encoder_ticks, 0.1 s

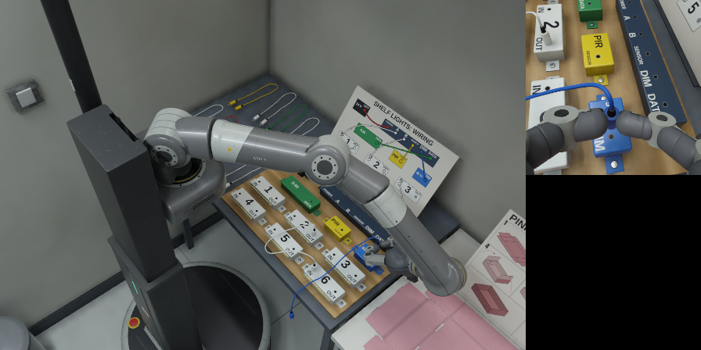R joints 51 81 -28 51 8 129 -116, 428 -432 944, 18 76 -62, 97 -23 0, 6, tips 0 -17 159, 30 99 175, 0 12 161, -30 95 177. Torso joints 906. Base. Camera -326 -817 2187, 41 50 -76, 77 -64 0
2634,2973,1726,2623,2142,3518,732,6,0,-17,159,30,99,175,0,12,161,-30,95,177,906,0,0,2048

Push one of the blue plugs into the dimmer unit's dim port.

2633,2975,1725,2623,2151,3511,737,0,0,-1,149,30,99,175,0,-13,144,-30,94,177,907,0,0,2048
